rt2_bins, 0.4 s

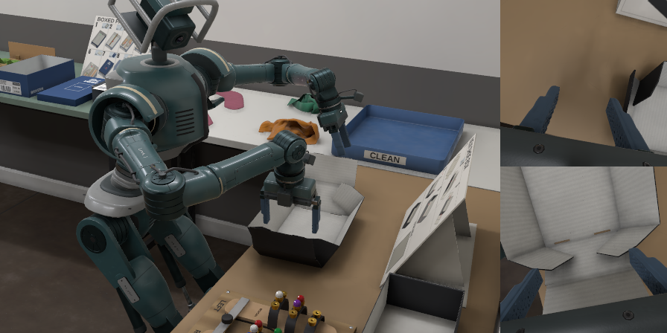R 456 -169 121, 1 17 -98, 100 -1 1, 110. L 473 284 150, 38 1 -92, 0 -100 0, 60. Base. Camera 841 -1483 853, -32 86 -40, 93 36 2

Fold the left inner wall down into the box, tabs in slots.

0 127 127 113 127 129 127 0 127 123 101 128 128 128 115 128 128 128
